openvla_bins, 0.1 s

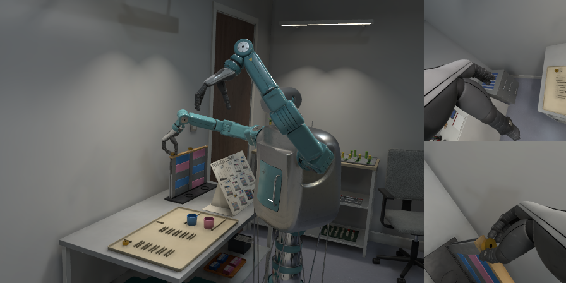R -236 64 2147, 14 96 24, -96 7 27, 21, tips 15 17 126, 21 52 120, 5 54 118. L 4 -124 1337, -3 98 19, 94 -3 35, 96, tips 15 12 123, 21 -106 124, 4 -106 125. Base. Camera 750, 4 -98 -18

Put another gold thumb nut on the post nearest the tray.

129 128 130 127 171 136 17 128 128 128 128 128 128 128 128 128 128 128 128 128 128 128 255 128 128 128 128 128 128 128 128 128 128 128 128
